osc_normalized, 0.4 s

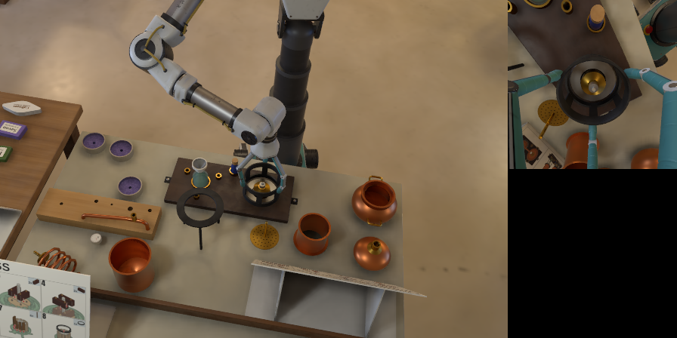R 393 -126 94, 0 1 -100, -31 95 1, 114, tips 0 -60 199, 56 32 200, -56 33 199. Base. Camera 1339 -270 1365, -61 7 -79, 5 100 6

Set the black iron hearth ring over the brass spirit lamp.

[-0.003, -0.005, -0.036, 0.000, 0.000, 0.000, -0.13, 0.000, 0.000, 0.000, -0.006, 0.008, -0.006, 0.008, 0.009, 0.000, 0.000, 0.000, 0.000]
